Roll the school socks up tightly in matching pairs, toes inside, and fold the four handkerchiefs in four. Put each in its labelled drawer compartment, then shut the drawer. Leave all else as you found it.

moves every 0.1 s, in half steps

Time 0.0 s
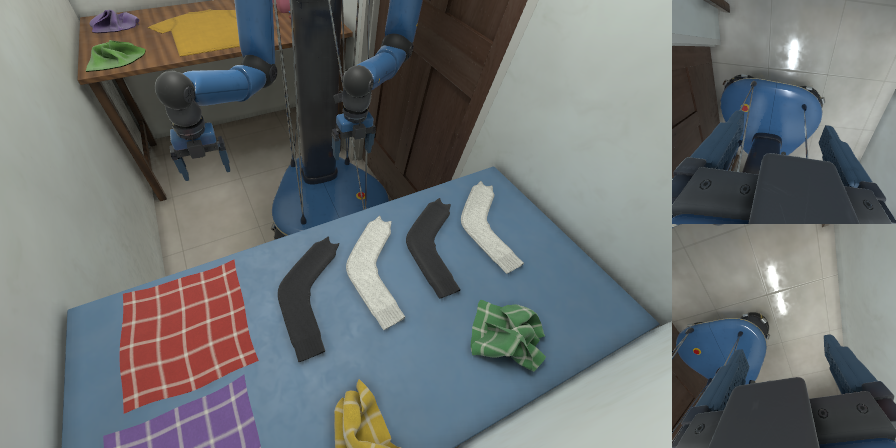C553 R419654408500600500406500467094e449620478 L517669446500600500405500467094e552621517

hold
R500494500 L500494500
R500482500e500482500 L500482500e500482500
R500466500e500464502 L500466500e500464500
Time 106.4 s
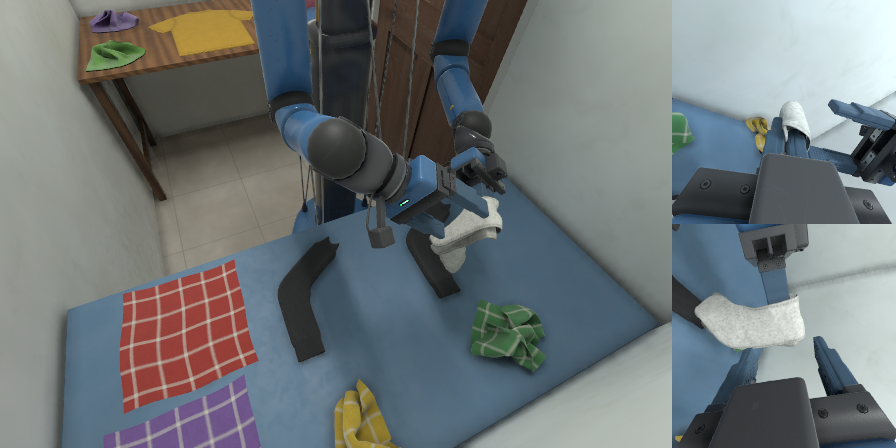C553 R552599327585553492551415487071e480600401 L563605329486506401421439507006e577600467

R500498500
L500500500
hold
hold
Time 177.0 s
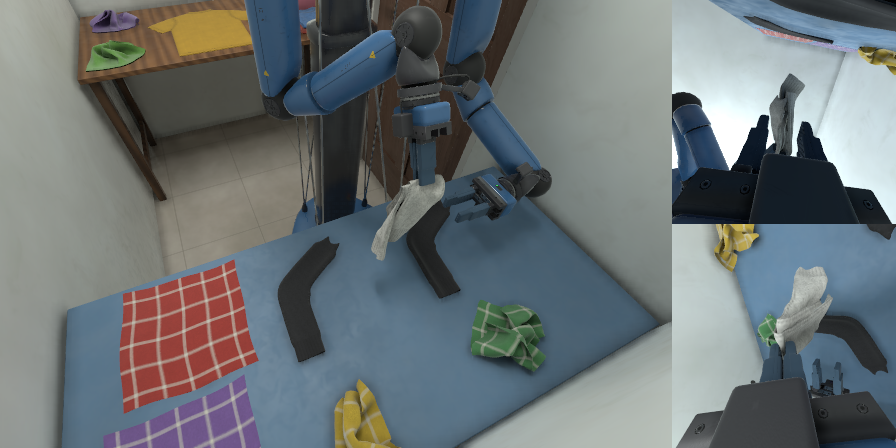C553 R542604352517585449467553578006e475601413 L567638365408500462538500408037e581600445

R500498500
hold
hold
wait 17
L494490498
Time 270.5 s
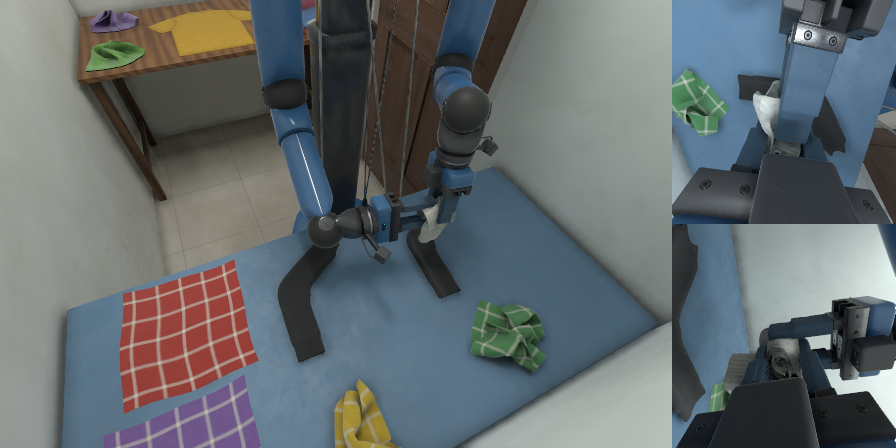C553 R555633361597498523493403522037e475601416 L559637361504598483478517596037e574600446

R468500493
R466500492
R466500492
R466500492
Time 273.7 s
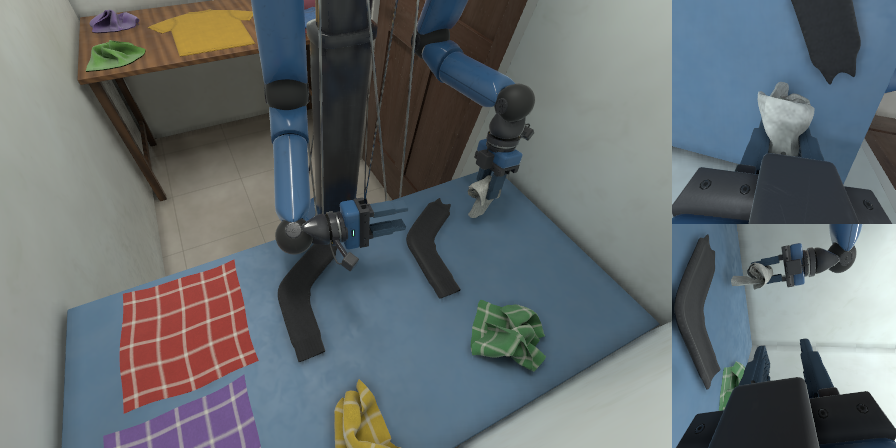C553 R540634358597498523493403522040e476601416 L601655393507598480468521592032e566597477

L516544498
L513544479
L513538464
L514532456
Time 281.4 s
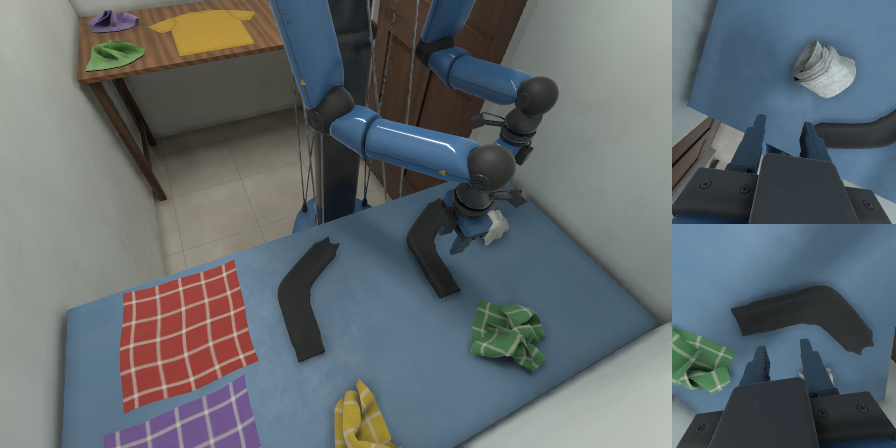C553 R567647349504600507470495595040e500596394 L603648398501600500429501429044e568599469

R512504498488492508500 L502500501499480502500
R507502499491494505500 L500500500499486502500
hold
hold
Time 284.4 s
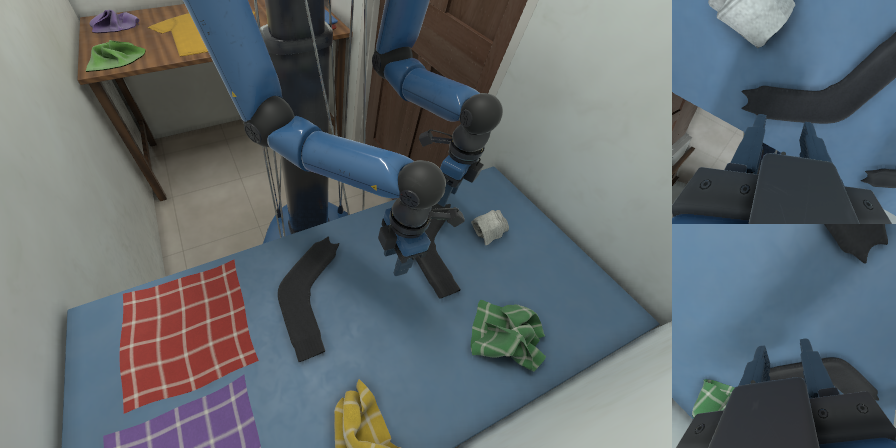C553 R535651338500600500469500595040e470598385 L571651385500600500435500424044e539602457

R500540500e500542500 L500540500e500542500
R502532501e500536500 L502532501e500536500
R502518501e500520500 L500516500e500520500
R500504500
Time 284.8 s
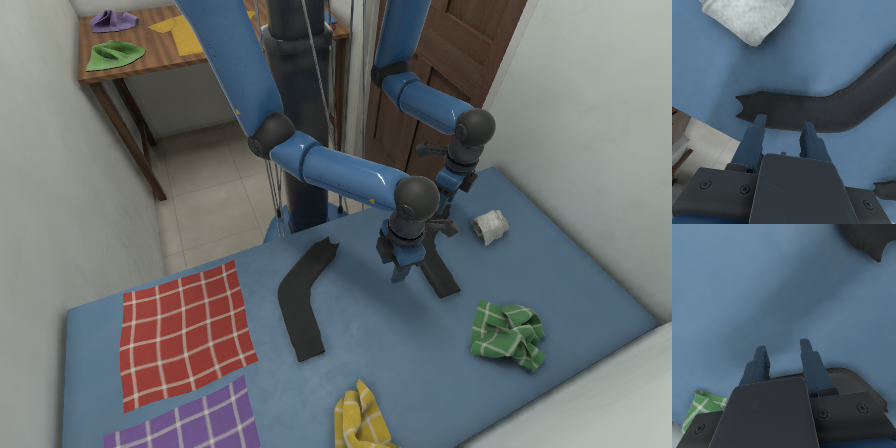C553 R535658338500600500469500595040e470605385 L571658385500600500435500424044e539609457

hold
hold
hold
R515500501 L502502507
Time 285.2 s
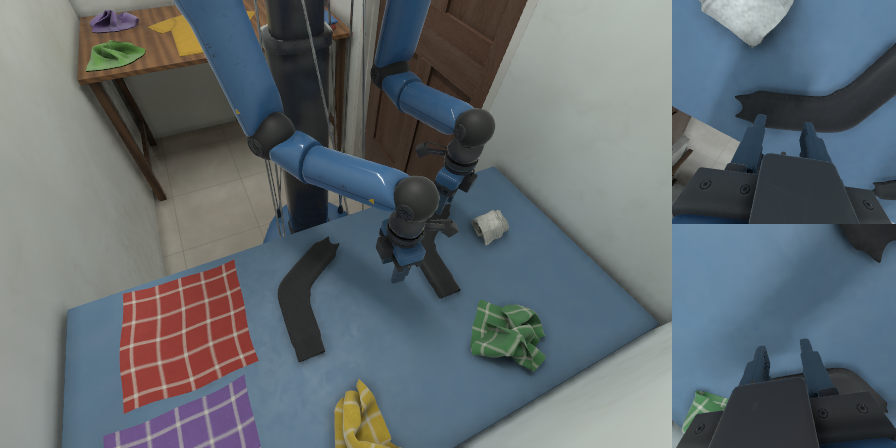C553 R535658338500600500469500595040e470605385 L571658385500600500435500424044e539609457

R533500502 L503502514500500500497
R551502502 L504502519500498500500
R559504503500498500500 L505504521
R563506503 L507506522
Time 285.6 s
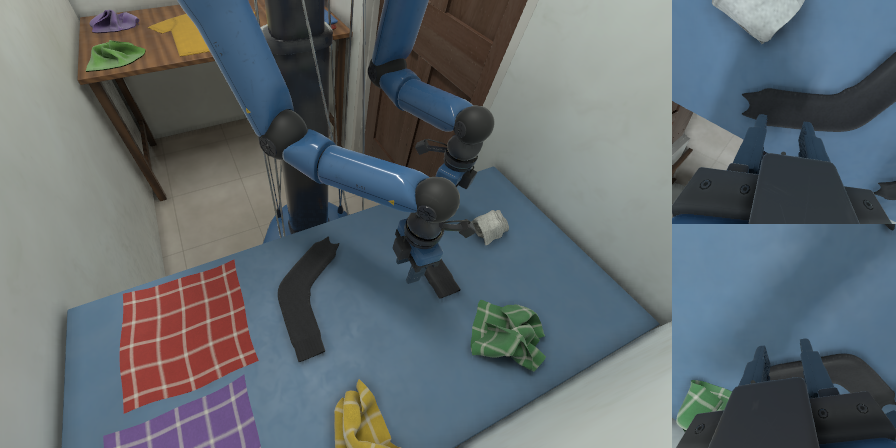C553 R545658338500600500468500595040e478602382 L572658389500600500435500424041e537608460

R565508504 L507510520500498500500
R561510502 L506514517
R552514503 L508516514501498498500
R544518502500498500500 L507518509
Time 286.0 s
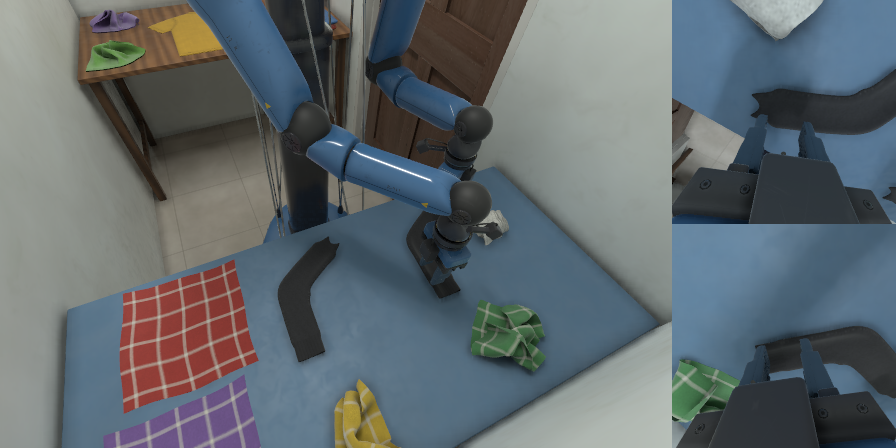C553 R557661338500600500468500595040e489595378 L573661392500600500436500423041e534607462

R538520502 L507520505500498500500
R528524500 L508526501
R520530499 L509532499
R513532499 L505532498
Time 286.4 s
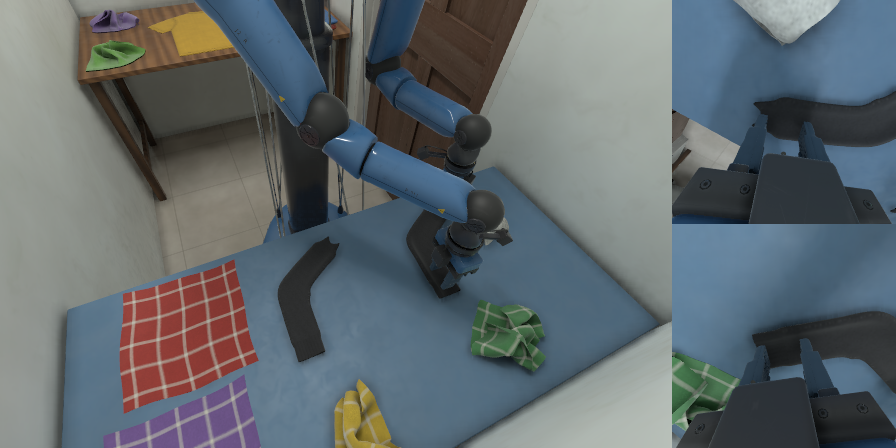C553 R564666339499600500467499594040e497589375 L575666393500600500437500422041e534608461

R509526499 L504526495
R504514500 L503514497
hold
R499498502501500498497
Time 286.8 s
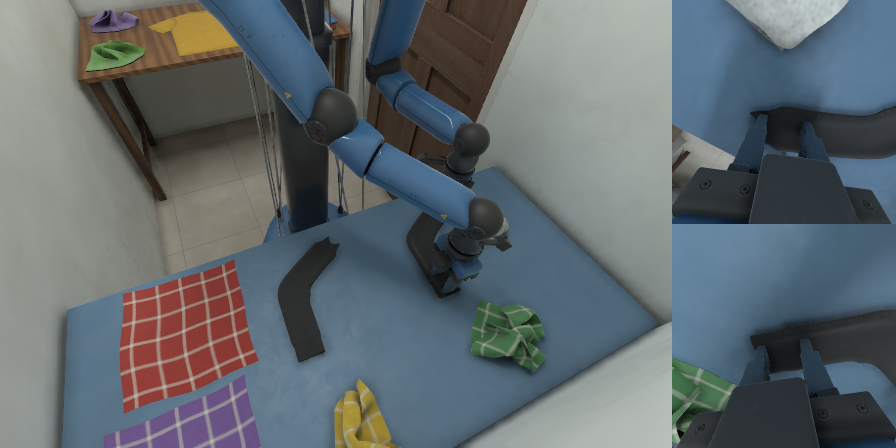C553 R566671338499600500467500594040e500587374 L576671392500600500437500422041e534608460

hold
hold
hold
hold
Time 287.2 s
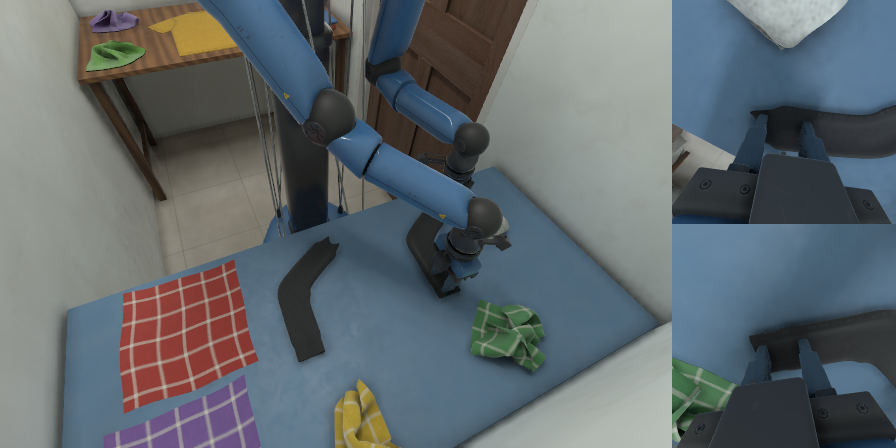C553 R566671339500600501467500594037e499587374 L576671392500600500437500422041e534608460

R500500500
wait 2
R500500500
R500502500500500500503 L500502500
R500504500
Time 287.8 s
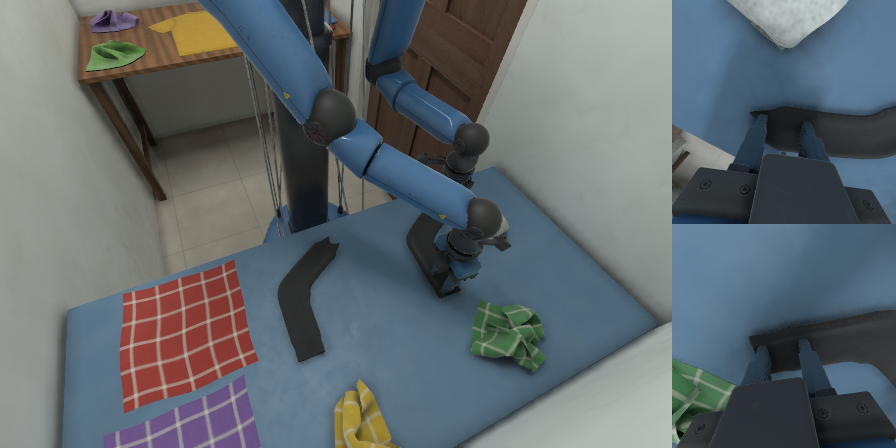C553 R566671339500600501467499594037e499587374 L576671393500600500437500422041e534608460

R500506500 L500502500
R500506500
R500504500 L500502500500500500497
R500502500498500499490 L500502500500500500490
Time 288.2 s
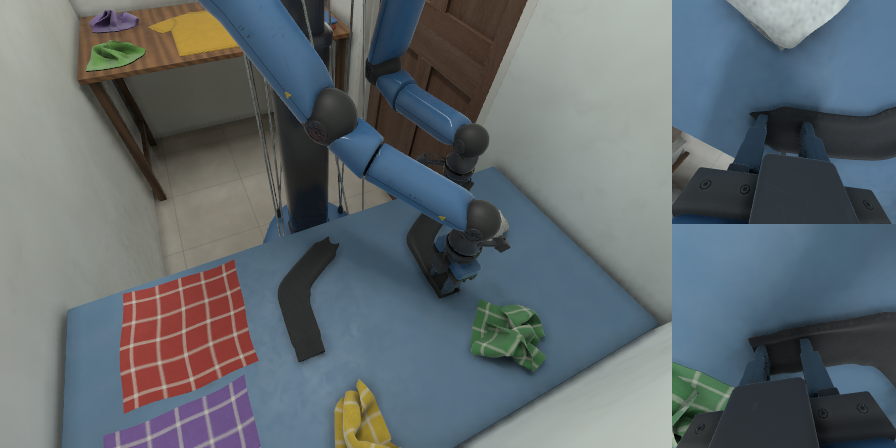C553 R566672338500600500467500595040e500586374 L576672392500600500437500422041e534608460

R500502500500500500490 L500502500500500500490
R500504500500500500490 L500502500500500500490
L500502500
R499504502500500500496 L500502500500500500494
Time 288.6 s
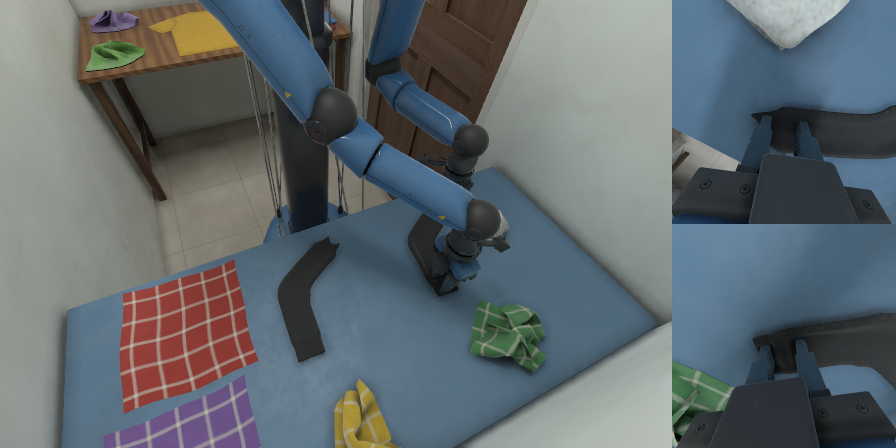C553 R566672338500600500467500595030e500586374 L576672392500600500437500422025e534608460

L500502500
L500504500
R498506499
hold
L500504500
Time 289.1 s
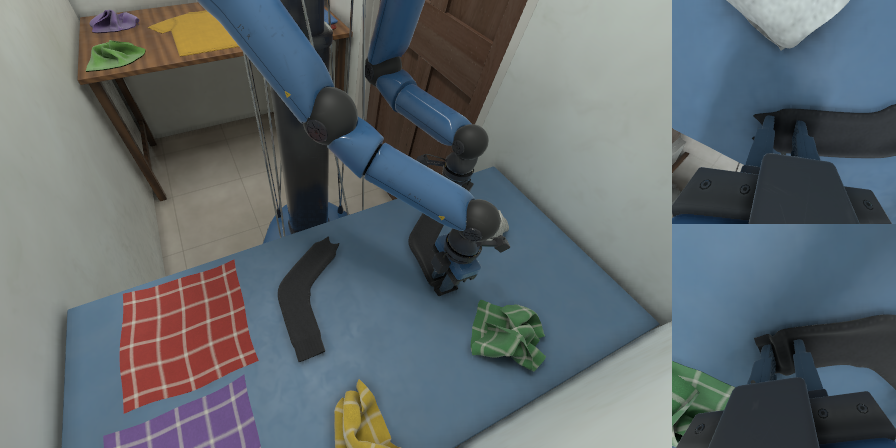C553 R566672338501600500467500594026e500586374 L576672392500600499437500422025e534608460

R497506501499500502493 L500504500502500501494
hold
hold
R499506502502500501500
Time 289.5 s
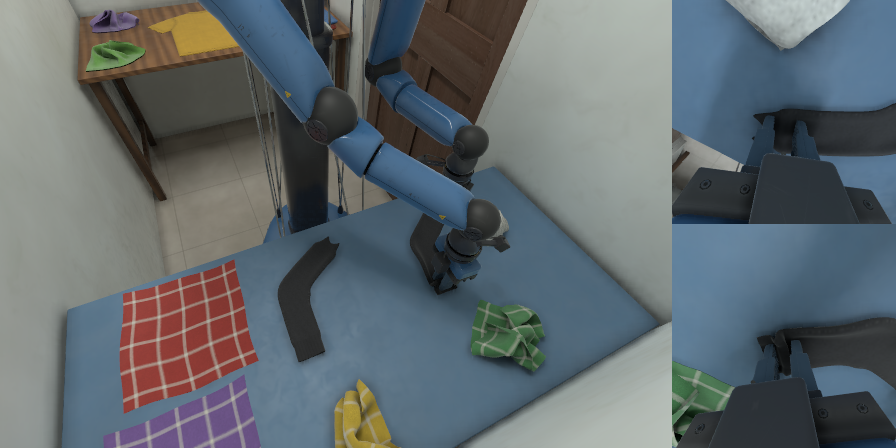C553 R566672338500600499467501595019e500586374 L576672392500600500437500422025e534608460

L500506500
hold
R498504499500500500503 L500504500
hold
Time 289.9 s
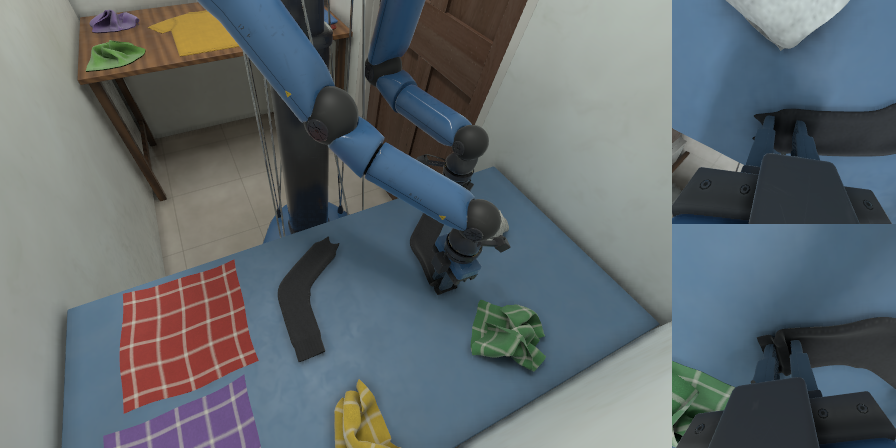C553 R566672338500600500467500595019e500586374 L576672392500600500437500422019e534608460

R497506501
hold
R499506502502500501490 L499504502500500500494
R500506500502500501490
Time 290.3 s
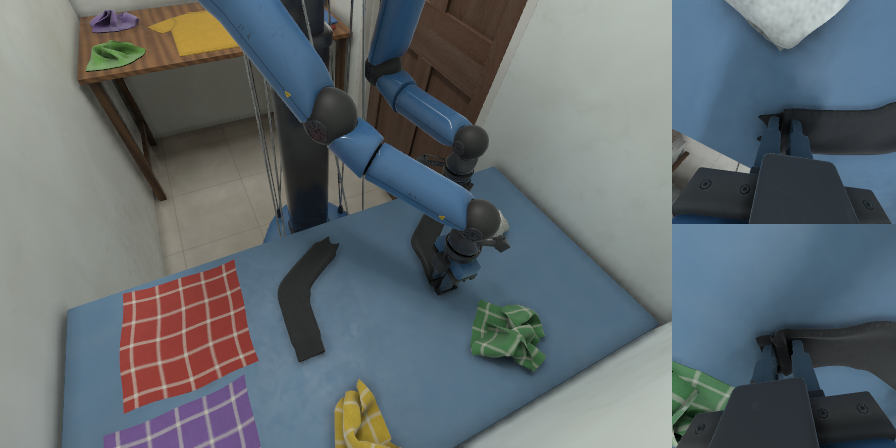C553 R566672338500600500467500595022e500586374 L576672392500600500437500422013e534608460

R498506499500500500490
R497506501
R497506501499500502494 L500506500500500500493
R497506501501500503494
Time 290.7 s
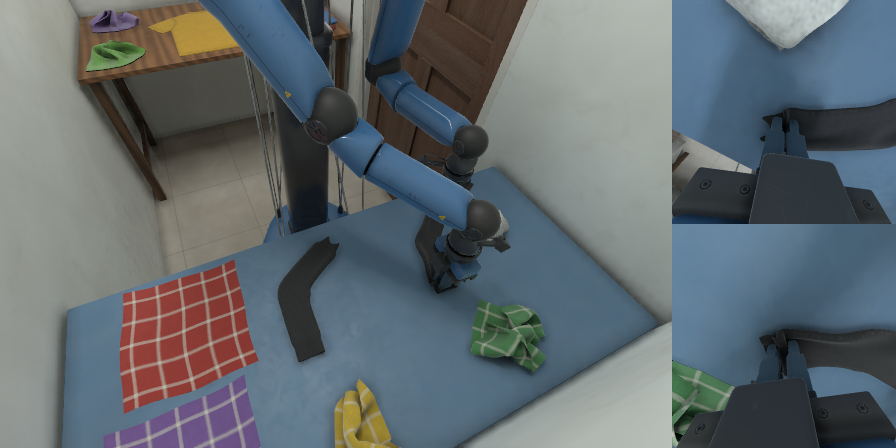C553 R566672338500600500467501595012e500586374 L576672392500600499437499422004e534608460

L499504502502500501503
hold
R497506501500500500500
R497506501500500500504
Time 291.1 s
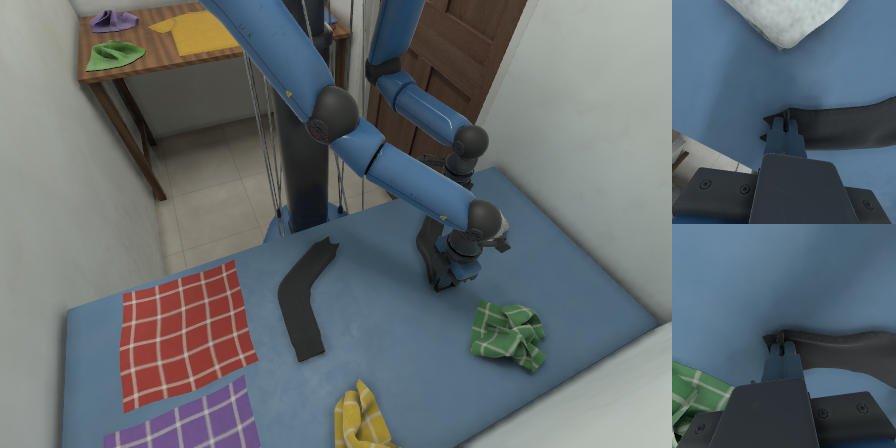C553 R566672338500600500467500595004e500586374 L576672392500600500437500422005e534608460

R497506501500500500495 L501506503500500500495
hold
hold
R497508501 L499504502
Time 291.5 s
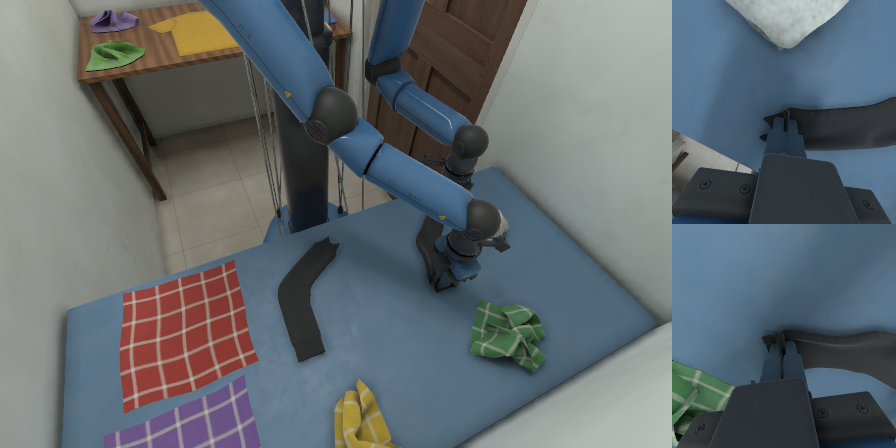C553 R566672338501600500467500595005e500586374 L576672392500600499437499422003e534608460

hold
hold
R497506501 L500506500
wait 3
R498494506 L501492498
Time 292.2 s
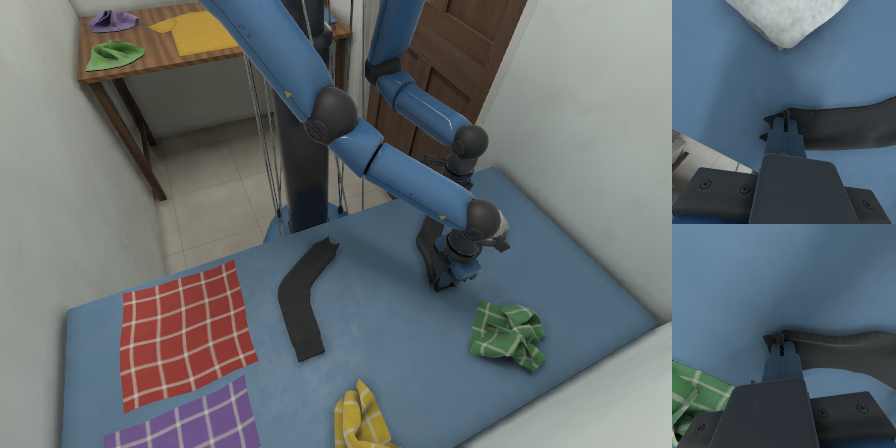C553 R566672338501600500467500594003e500586374 L576672392500600500437500422003e534608460

R501480509 L501478496
R502462511 L499462491
R499450513501498503500 L496452488500498500500
R495450509 L492452486
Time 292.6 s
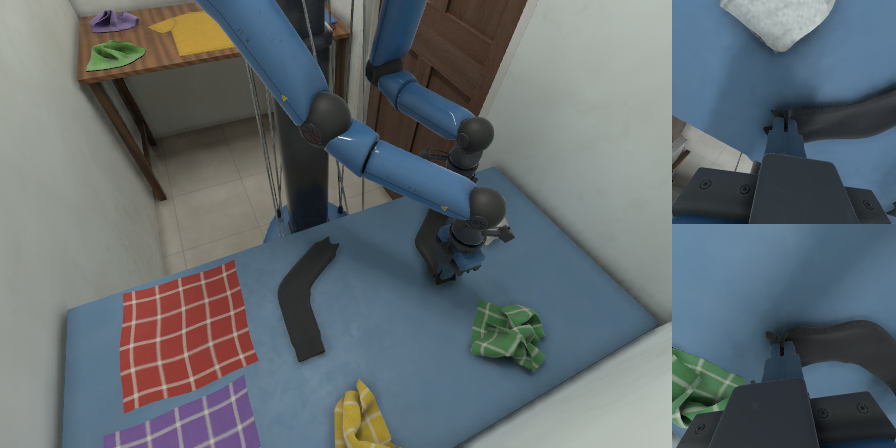C553 R566665341500600500467500594003e497590377 L576665390500600500437500422003e535608459

R489456502 L486456486502500501500
R476462491 L471460480
R460466480 L455464476
R444472474 L444470474
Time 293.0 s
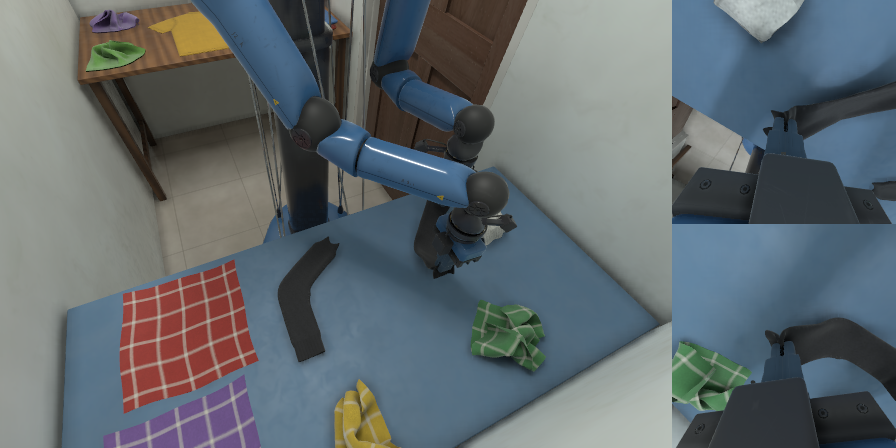C553 R563657340500600500466500594003e491594378 L571657387500600501437501422003e539609459

R434476472 L438476472
R434484472 L436484471
R437492474 L438490472
R440496473 L441496471
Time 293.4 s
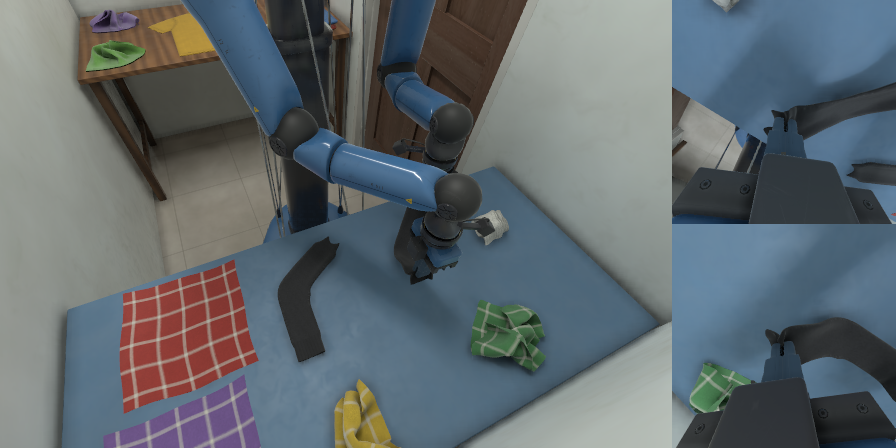C553 R547652333500600500466499594003e481599378 L556652380501600501437501422003e544609457

R444498474 L443500470
R444500474 L443500470
R444502474 L441500469
R442500473 L441500469
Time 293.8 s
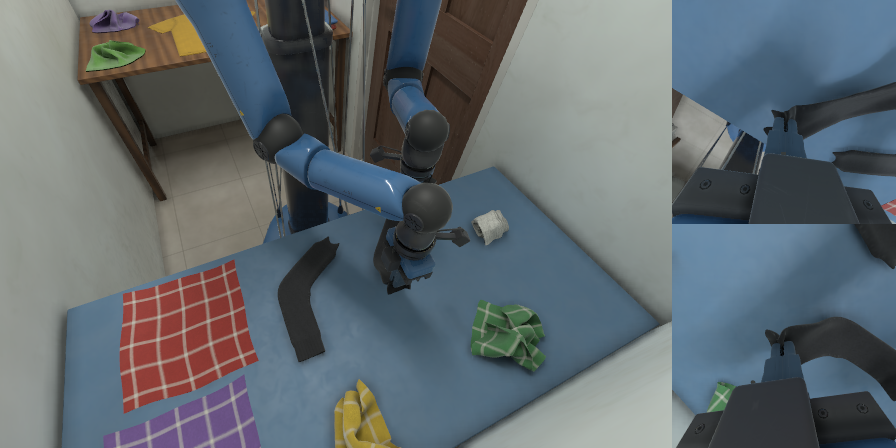C553 R536652328500600500466499594003e474602379 L544652374500600501437501422003e547610451

R441500471 L441500469
R442500471 L439500468
R442500471 L439500468
R442500473 L441500469
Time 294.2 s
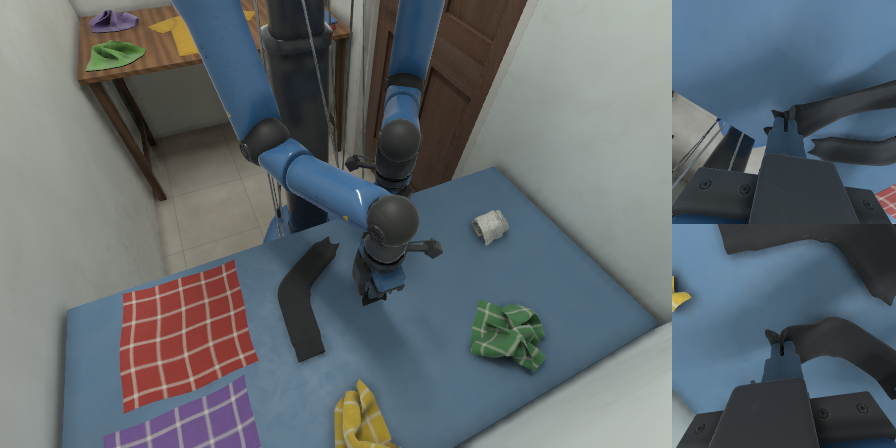C553 R521652321500600500466499594003e468604379 L529652367500600501437501422003e546611442

R441500475 L441500469
R442500473 L442500471
R444500474 L442498471
R445498477 L442498471
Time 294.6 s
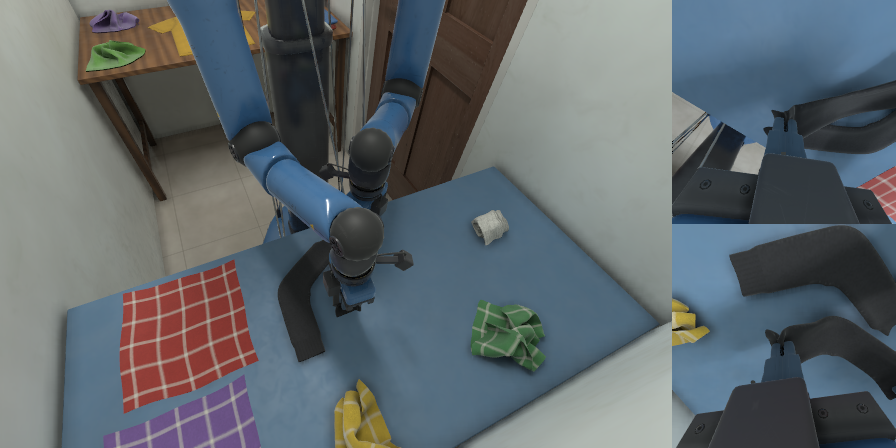C553 R508652315500600501466499594003e462606379 L516652360500600501437501422003e543610433

R445500477 L444500474
R445500477 L445500477
R446500479 L446500479
R453508484 L451508481
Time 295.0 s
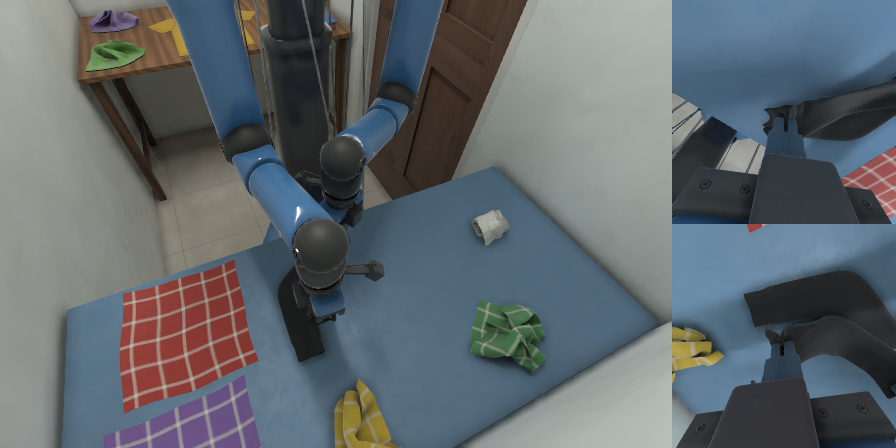C553 R495652310500600501466499594003e458607379 L504652355500600501437501422003e538609425

R460516487 L459516484
R470520489 L470518489
R478518491 L479518494
R489510496 L489510496
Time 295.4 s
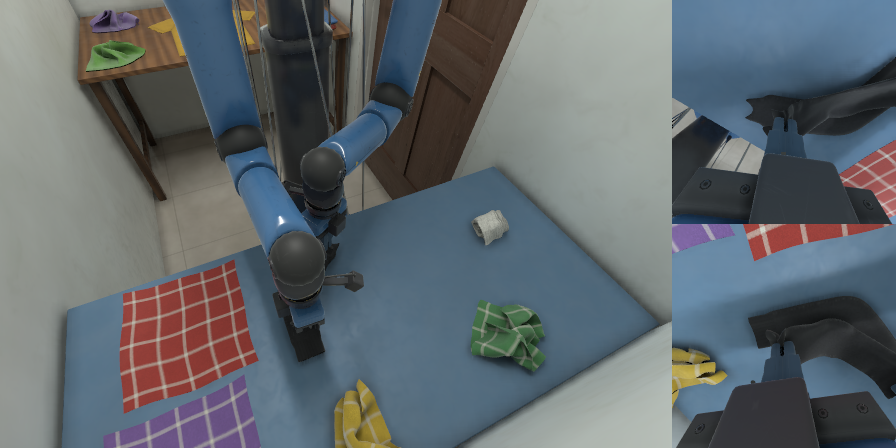C553 R488656308499600501466499594003e456607380 L496656352500600501437501422003e535608421

hold
hold
hold
R497504501 L497504503
R493510502 L492510503
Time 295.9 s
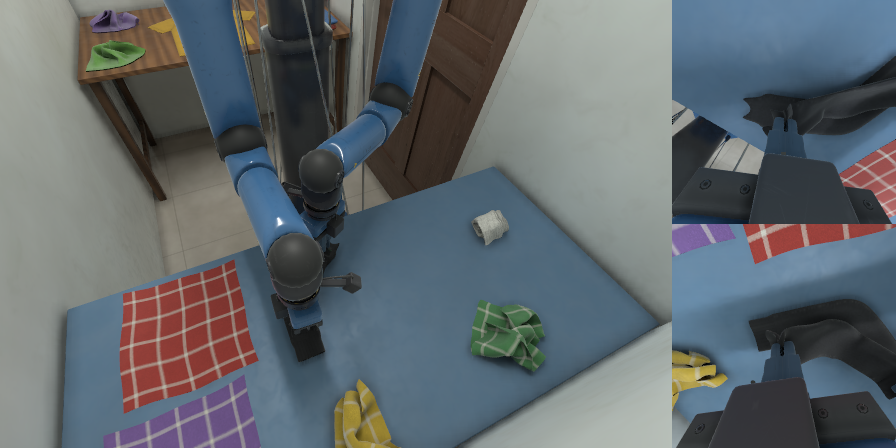C553 R488656308499600500466499594003e456607380 L496656352500600501437500422003e535608421

R489518500501502498500 L490516505498500499500
R490522498 L487520506
R492524499498500499500 L490524505
R496526499 L495528502
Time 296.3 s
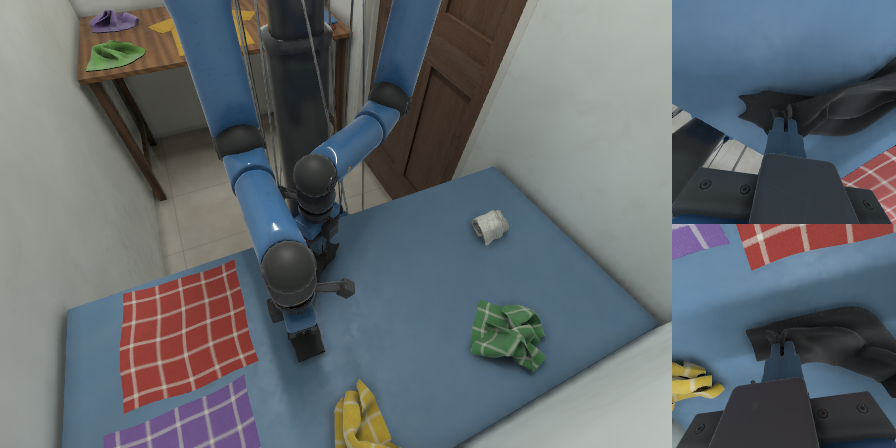C553 R486661308500600500467500594003e455607381 L493661353500600500437500422003e534608422

R501528498 L499528502
R503528497 L504528501
R507526498 L508526501
R510524497 L511524500
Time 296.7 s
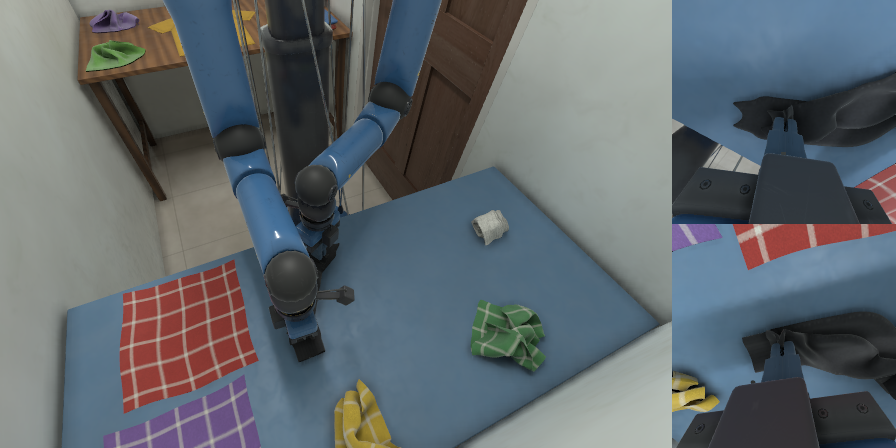C553 R486668307500600500467500594003e455607380 L494668353500600500437500422003e535608422

R508518497 L509518499
R507512498 L506514500
R504506500
L502502501
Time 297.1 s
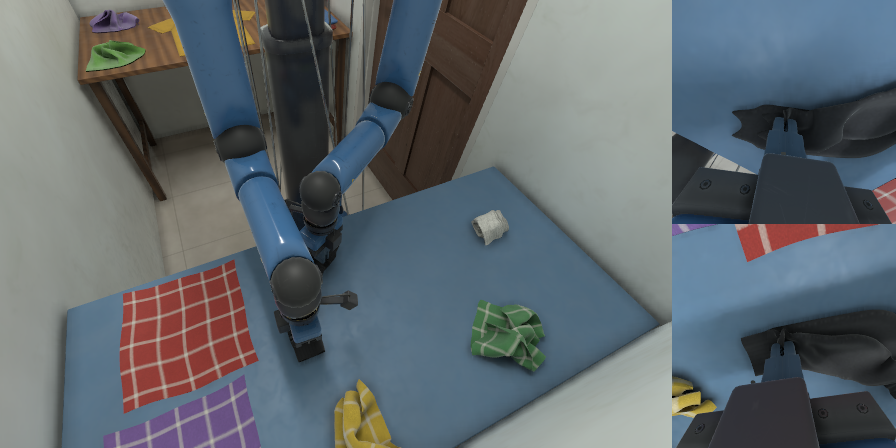C553 R488671307500600500467500594003e456607380 L495671353500600500437500422003e535608423

hold
hold
R500490500 L500488500
R500478500500502500500 L500474500
R496468500 L497466501
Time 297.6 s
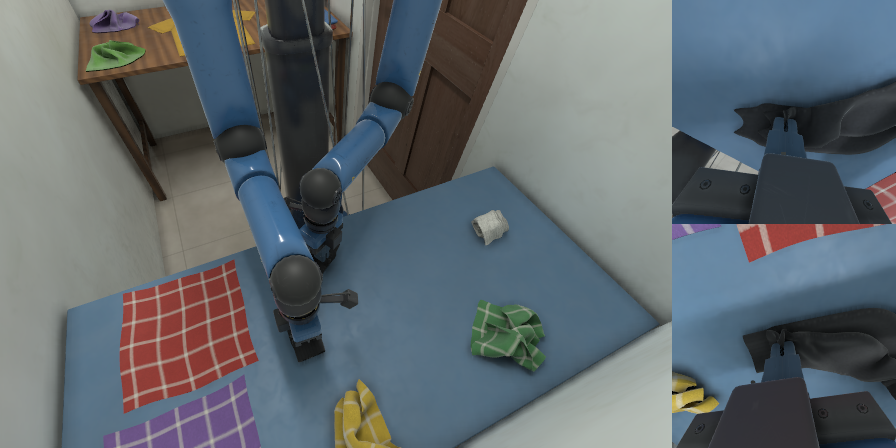C553 R488668306500600500467500595003e455607380 L495668353500600500437500422003e536608423

R493462502 L492462503
R489466500 L488464504
R483474500 L482472502
R471484504 L471484504
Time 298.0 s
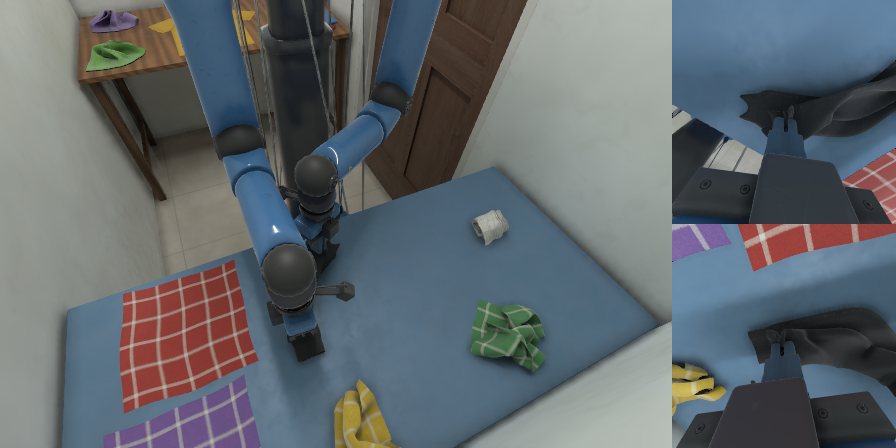C553 R486662307500600500468500595003e455607380 L494661354500600500437500422003e535608422

R459494506 L461494506
R463508507 L466508506
R476522508 L475522503
R488536504 L489536500
